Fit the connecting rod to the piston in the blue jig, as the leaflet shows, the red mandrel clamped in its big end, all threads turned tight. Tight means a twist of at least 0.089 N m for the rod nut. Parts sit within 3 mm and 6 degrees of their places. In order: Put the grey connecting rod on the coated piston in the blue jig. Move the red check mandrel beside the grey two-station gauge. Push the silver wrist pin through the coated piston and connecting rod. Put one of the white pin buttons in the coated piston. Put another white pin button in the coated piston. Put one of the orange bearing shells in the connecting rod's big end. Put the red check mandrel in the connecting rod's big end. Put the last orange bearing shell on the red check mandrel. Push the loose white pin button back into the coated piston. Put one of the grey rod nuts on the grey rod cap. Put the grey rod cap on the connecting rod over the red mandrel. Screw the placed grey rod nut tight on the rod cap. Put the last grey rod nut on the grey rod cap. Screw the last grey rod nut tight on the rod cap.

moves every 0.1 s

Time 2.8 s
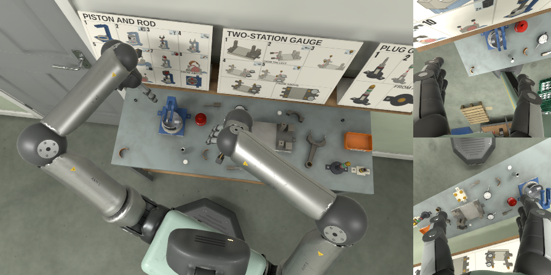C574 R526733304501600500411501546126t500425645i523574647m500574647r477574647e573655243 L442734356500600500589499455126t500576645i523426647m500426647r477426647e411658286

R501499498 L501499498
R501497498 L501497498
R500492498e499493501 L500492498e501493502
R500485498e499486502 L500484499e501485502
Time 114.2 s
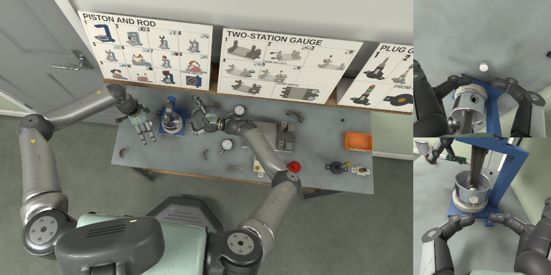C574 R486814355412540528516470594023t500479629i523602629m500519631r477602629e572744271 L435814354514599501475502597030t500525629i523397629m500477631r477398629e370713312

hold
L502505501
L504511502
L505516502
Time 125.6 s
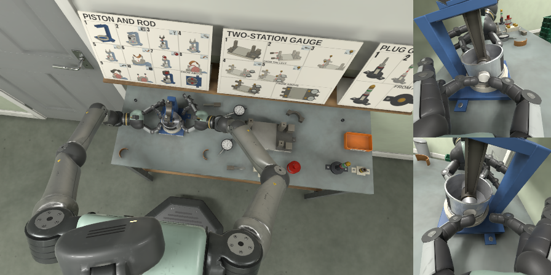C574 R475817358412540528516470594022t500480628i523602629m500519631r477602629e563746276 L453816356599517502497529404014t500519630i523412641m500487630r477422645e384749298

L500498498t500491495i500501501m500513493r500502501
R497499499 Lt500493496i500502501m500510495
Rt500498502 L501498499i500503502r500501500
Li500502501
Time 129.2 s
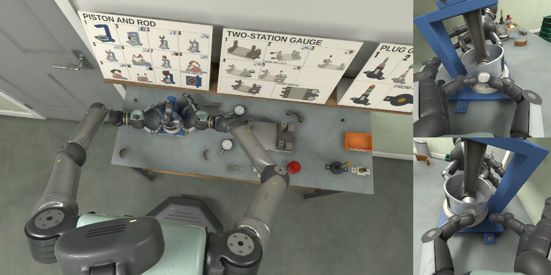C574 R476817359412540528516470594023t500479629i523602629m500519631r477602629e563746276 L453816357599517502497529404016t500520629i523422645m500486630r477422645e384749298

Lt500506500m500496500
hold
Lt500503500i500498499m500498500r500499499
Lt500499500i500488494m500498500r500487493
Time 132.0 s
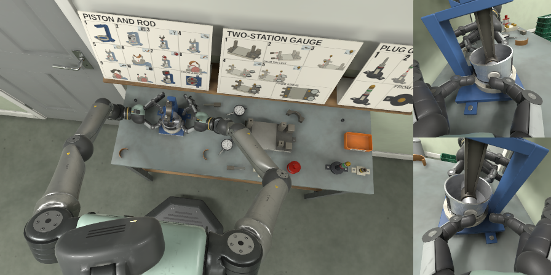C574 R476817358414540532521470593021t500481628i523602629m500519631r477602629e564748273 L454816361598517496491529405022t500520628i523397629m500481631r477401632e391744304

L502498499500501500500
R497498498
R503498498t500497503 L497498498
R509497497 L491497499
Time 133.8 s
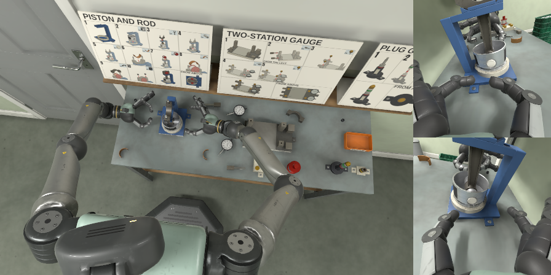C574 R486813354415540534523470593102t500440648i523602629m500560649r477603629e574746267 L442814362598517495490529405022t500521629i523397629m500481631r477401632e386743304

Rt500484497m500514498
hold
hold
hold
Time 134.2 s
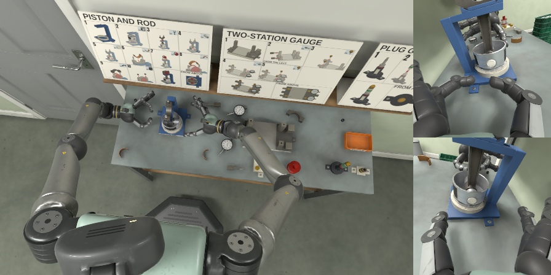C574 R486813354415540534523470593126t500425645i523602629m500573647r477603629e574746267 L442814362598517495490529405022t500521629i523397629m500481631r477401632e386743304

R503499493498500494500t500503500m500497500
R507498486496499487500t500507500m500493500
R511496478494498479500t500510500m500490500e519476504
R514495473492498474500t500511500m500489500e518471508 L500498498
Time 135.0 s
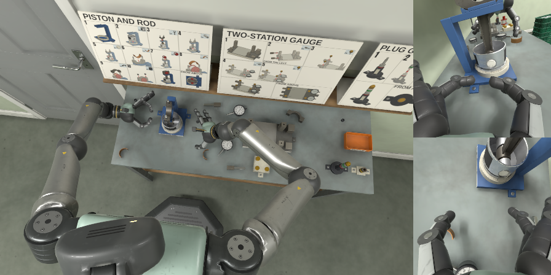C574 R496813335454587518502481598095t500441646i523602629m500554647r477603629e582729273 L442814362598517495490529405022t500521629i523397629m500481631r477401632e386743304

R514498470489497470500t500506499m500489499
R513499471489496472500t500507499m500489500e466480539
R510498476491497477500t500508500m500489501e467477536
R508498483494498483500t500509500m500488500e472480528
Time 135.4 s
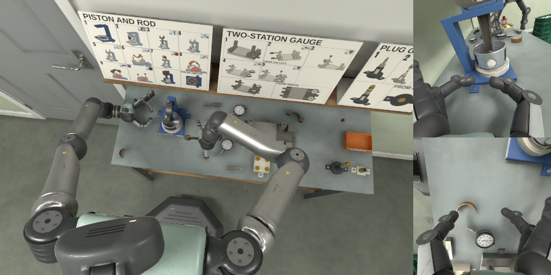C574 R503812324491600504493496600076t500448645i523602629m500541647r477603629e571721287 L442814362598517495490529405022t500521629i523397629m500481631r477401632e387743304

R505499490496499490500t500509500m500488500e481488517
R502499496t500510500m500488500
Rt500509500m500488500
Rt500509500m500488500
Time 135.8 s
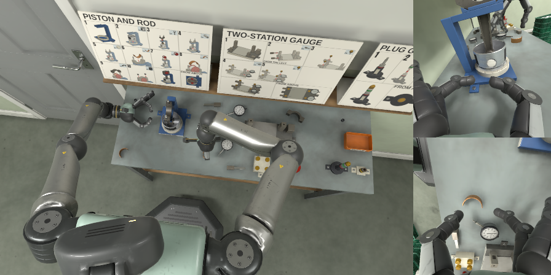C574 R505812322500600500492500600052t500457645i523602629m500527647r477603629e567718291 L442814362598517495490529405022t500521629i523397629m500481631r477401632e387743304

Rt500510500m500489500
Rt500511500m500495500
Rt500512500m500496500
Rt500512500
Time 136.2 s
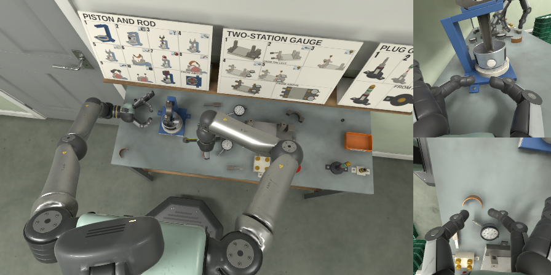C574 R505812322500600500492500600032t500468645i523602629m500518647r477603629e567718291 L442814362598517495490529405022t500521629i523397629m500481631r477401632e387743304

Rt500513500
Rt500503499m500495499
Rt500510496i500497503m500483493r500496503
Rt500502500i500501500m500500499r500500499
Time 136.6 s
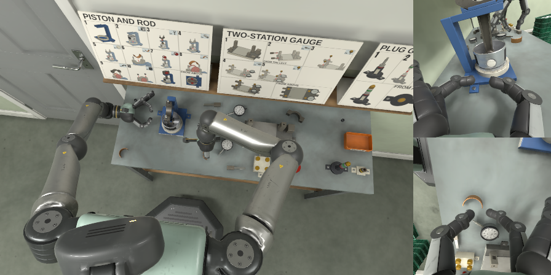C574 R505812322500600500492500600017t500478644i523602629m500512645r477602630e567718291 L442814362598517495490529405022t500521629i523397629m500481631r477401632e387743304

Rt500504500m500504501r500501499
Rt500501502i500501499
Rt500502499m500497499r500501500
Rt500510496i500498502m500482493r500496504
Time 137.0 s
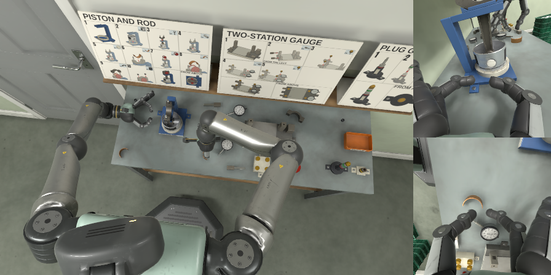C574 R505812322500600500492500600016t500481645i523601630m500515646r477603629e567718291 L442814362598517495490529405022t500521629i523397629m500481631r477401632e387743304

Rt500500501i500501499m500501500r500500501
Rt500500501i500502498m500507502
Rt500497502m500512504
Ri500503497
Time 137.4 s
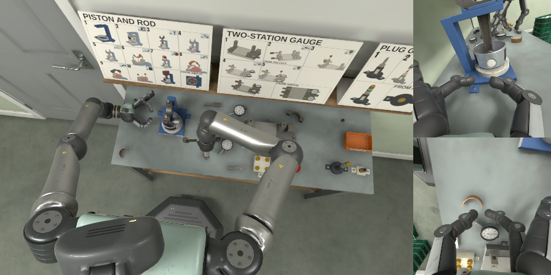C574 R505812322500600500492500600011t500483644i523600631m500512645r477602630e567718291 L442814362598517495490529405022t500521629i523397629m500481631r477401632e387743304

R501500499m500502501
R503504499
R505510499e499499501
R506514499e498498502
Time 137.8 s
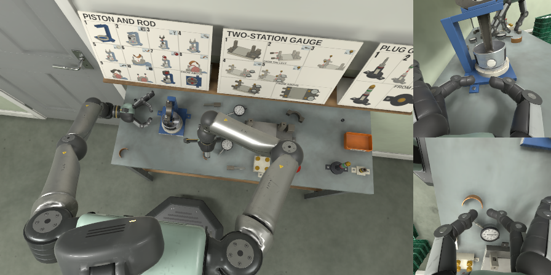C574 R506814321500600500492500600016t500483645i523600631m500516646r477602630e567718291 L442814362598517495490529405022t500521629i523397629m500481631r477401632e387743304

R505516500e497500502
R502515499e497505500
R501513499
R501512499
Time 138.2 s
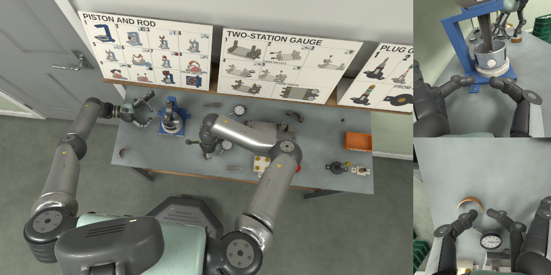C574 R507820322500600500492500600016t500483645i523600631m500516646r477602630e566719291 L442814362598517495491529405022t500521629i523397629m500481631r477401632e386743304

R500511499
R500506499
hold
hold
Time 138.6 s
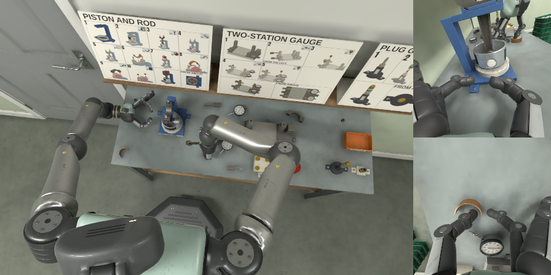C574 R507824322500600500492500600016t500483645i523600631m500516646r477602630e565721291 L442814362598517495490529405022t500521629i523397629m500481631r477401632e386743304

R500498499500501499500
R500497499500502499500
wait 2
R500499499
hold
Rt500501500i500502498m500499500
Rt500504500m500495500
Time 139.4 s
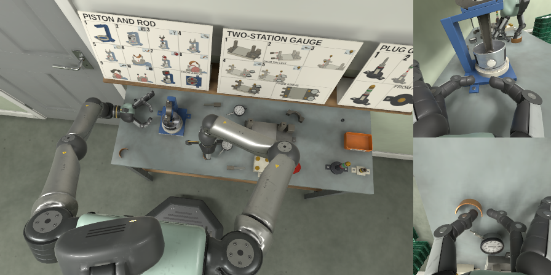C574 R507824322501600500494500600015t500483645i523600631m500516646r477602630e565721291 L442814362598517495490529405022t500521629i523397629m500481631r477401632e387743304

hold
Rt500504500m500495500
Rt500504500m500495500
Rt500504500m500495500
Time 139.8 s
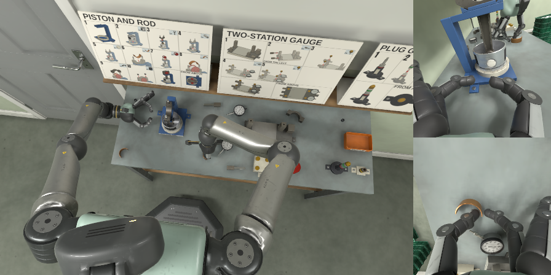C574 R507824322501600500494500600006t500487645i523600632m500510647r477602630e565721291 L442814362598517495490529405022t500521629i523397629m500481631r477401632e386743304

Rt500504500m500495500
Rt500504500m500495500
Rt500504500
Rt500503499m500494497
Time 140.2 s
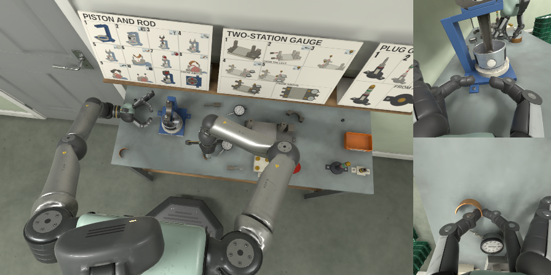C574 R507824322501600500494500600000t500490645i523600632m500507648r477602630e565721291 L442814362598517495490529405022t500521629i523397629m500481631r477401632e386743304

Rt500509496i500499500m500485492r500498502
Rt500514492i500497503m500476486r500495504
Rt500515492i500494505m500476486r500492506
Rt500516492i500495504m500476486r500493506
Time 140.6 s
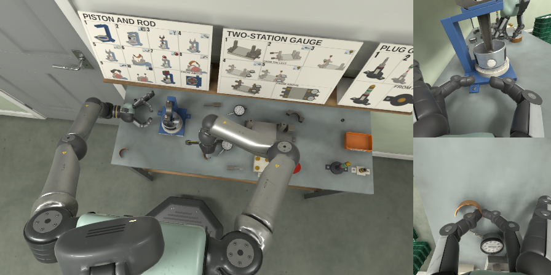C574 R507824322501600500494500600000t500492644i523595636m500505646r477595635e565721291 L442814362598517495490529405022t500521629i523397629m500481631r477401632e386743304

Ri500494504r500494505
Rr500493504
Ri500497502
Ri500495503r500497502
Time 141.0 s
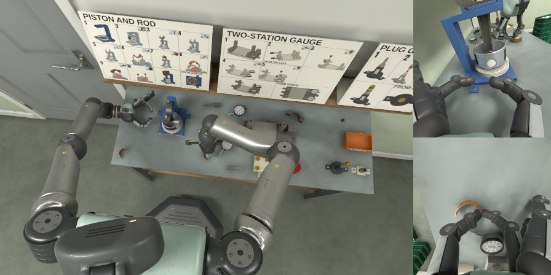C574 R507824322501600500494500600000t500492644i523590639m500505646r477586642e565721291 L442814362598517495490529405022t500521629i523397629m500481631r477401632e386743304

R500498499
R500493499
R500487499i500497502
R500480499
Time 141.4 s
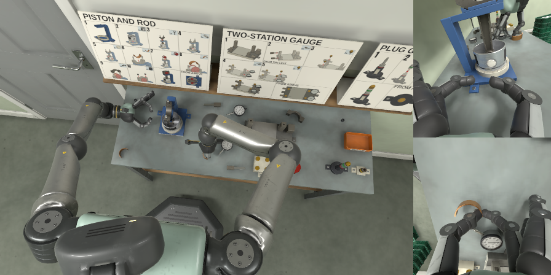C574 R507820322501600500494500600000t500492644i523585642m500505646r477586642e566720291 L442814362598517495490529405022t500521629i523397629m500481631r477401632e386743304

R501475499
R501477499e503482504
R500482499i500501499e499479507
R500490499e500486504
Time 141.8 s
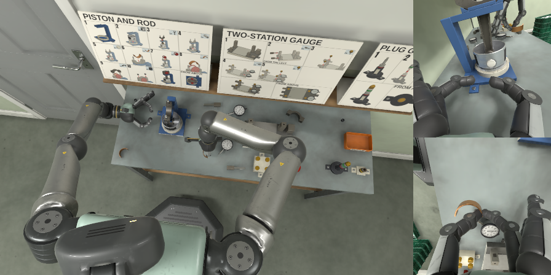C574 R507811322501600500494500600000t500492644i523584643m500505646r477587642e567712293 L442814362598517495490529405022t500521629i523397629m500481631r477401632e387743304

Re499495502
Ri500498501
hold
R500499499
hold
R500499499500499501500i500498501
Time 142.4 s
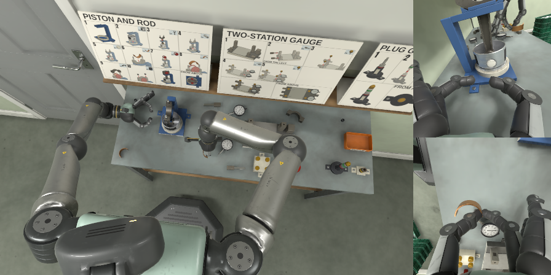C574 R507811322501600500494500600000t500492644i523583643m500505646r477587642e567711293 L442814362598517495490529405022t500521629i523397629m500481631r477401632e386743304

R498497501501494504500
R496494503501488507500
R493490505502481510500
R491488507503476513500
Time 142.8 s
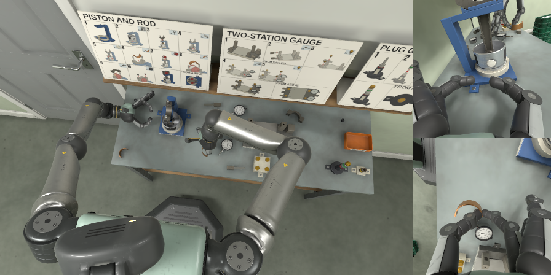C574 R505809323491600501477497597000t500492644i523582644m500505646r477587642e571710291 L442814362598517495490529405022t500521629i523397629m500481631r477401632e386743304

R490487508505473515500
R490487508507473516500
R490487507508473516500
R490487508510473515500e512497491
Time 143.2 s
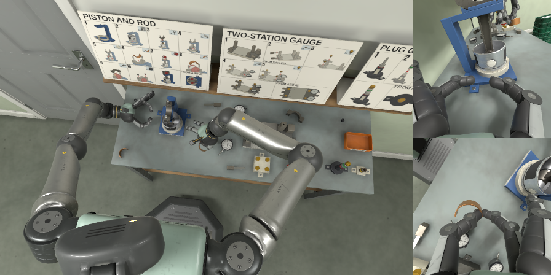C574 R499804327468595501443480579000t500492644i523582644m500505646r477587642e578709285 L442814362598517495490529405022t500521629i523397629m500481631r477401632e386743304

R490488508512474515500e510497492
R490488508513475515500
R490488507514476515500
R490487508515477515500
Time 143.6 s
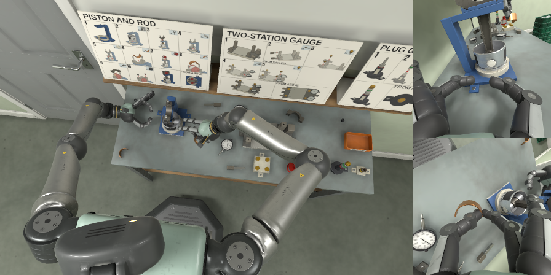C574 R494799331447585502425453547000t500492644i523581644m500505646r477587641e583708282 L442814362598517495490529405022t500521629i523397629m500481631r477401632e387743304

R489488508517478515500
R489489507518478515500
R490489507519479515500
R489488507520481515500
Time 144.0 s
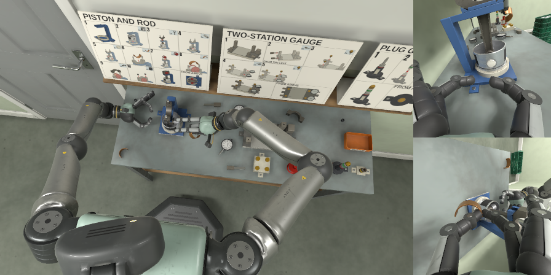C574 R489793335429570501430429506000t500492644i523581644m500505646r477587641e584711279 L442814362598517495490529405022t500521629i523397629m500481631r477401632e387743304

R489488507522483515500
R489488507523484515500
R489488507524485515500e496507502
R489489508525486515500
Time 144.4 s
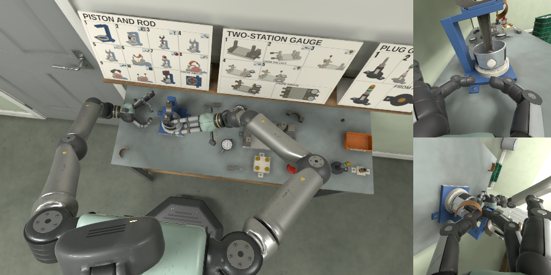C574 R484788339414551502451421464000t500492644i523581644m500505646r477587641e584714279 L442814362598517495490529405022t500521629i523397629m500481631r477401632e387743304

R489489508525487515500
R488489507526489515500
R488489507526491515500
R488489507526492515500
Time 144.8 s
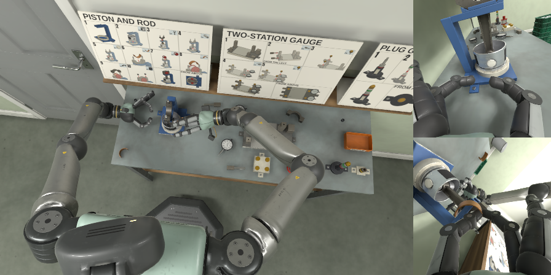C574 R478783343405530502478434428000t500492644i523581644m500505646r477587641e581719280 L442814362598517495490529405022t500521629i523397629m500481631r477401632e387743304

R489489507527494515500
R489489506527496514500
R491491505522498512500
R493493503515499509500
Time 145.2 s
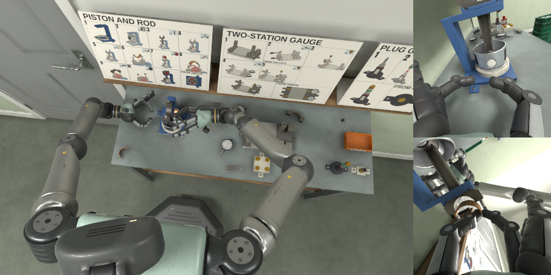C574 R474779346401511502493460409000t500492644i523581644m500505646r477587641e576727280 L442814362598517495490529405022t500521629i523397629m500481631r477401632e387743304

R497496501508499504500
R499498500503500501500
hold
hold
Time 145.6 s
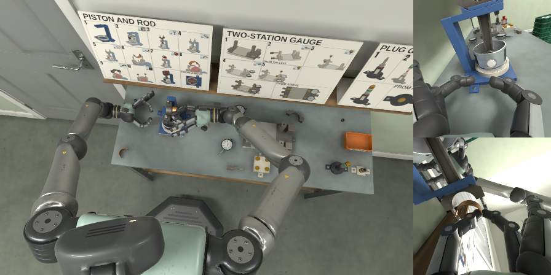C574 R473778347400505502496470405000t500492644i523581644m500505646r477587641e574728281 L442814362598517495490529405022t500521629i523397629m500481631r477401632e387743304

hold
R496501500499499502500
R491503502498497503500
R489504502498497503500
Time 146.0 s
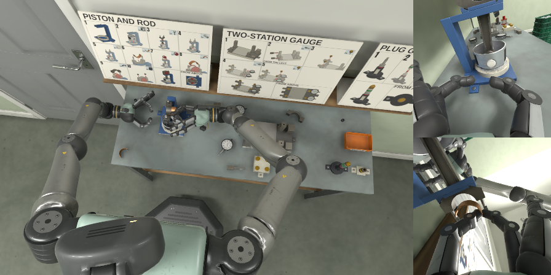C574 R471778347400503500499468405000t500492644i523581644m500505646r477587641e571730282 L442814362598517495490529405022t500521629i523397629m500481631r477401632e387743304

R489504502498497502500
R492505501
R497504500
R500503498
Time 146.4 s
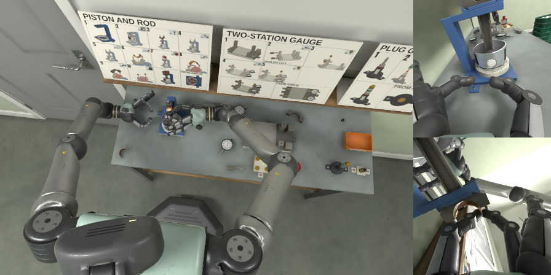C574 R468781349400501497502467406000t500492644i523581644m500505646r477587641e567733284 L442814362598517495490529405022t500521629i523397629m500481631r477401632e387743304

R500500498
hold
hold
R500500499500499501500
